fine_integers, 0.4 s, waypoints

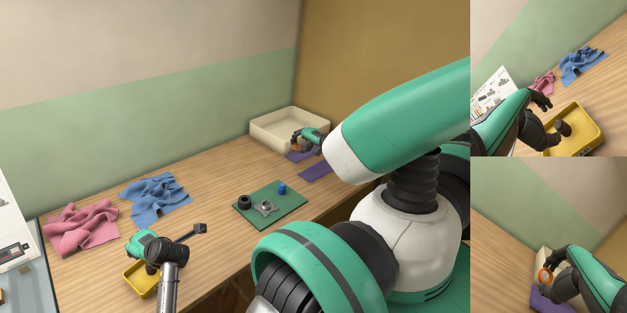R 616 -338 919, 56 2 -83, 83 3 56, 28, tips 15 25 124, 24 68 125, 6 68 125, -10 43 56, -22 42 51. L 463 348 882, 27 9 -96, -94 -20 -28, 50, tips 15 -14 125, 24 -79 126, 6 -79 126, -10 -41 62, -21 -40 55. Base. Camera -84 403 1530, 71 -44 -55, -54 -84 -2
61641,-33801,91870,18489,19189,5888,2781,1523,2548,12384,2408,6840,12522,639,6819,12478,-1001,4297,5584,-2196,4207,5073,46261,34758,88172,-22551,18121,-2292,5023,1529,-1372,12479,2381,-7892,12613,639,-7898,12560,-982,-4077,6161,-2144,-3997,5541,0,0,0

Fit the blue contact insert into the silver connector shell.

61668,-33809,91848,18491,19191,5883,1313,1616,3906,12074,2303,6140,12362,625,6272,12350,-1013,4321,5573,-2159,4208,5064,49254,27734,91598,-19758,20160,-3339,6677,1533,-632,12476,2348,-8751,12607,638,-8756,12555,-983,-4057,6494,-2140,-3971,5813,-3,0,0
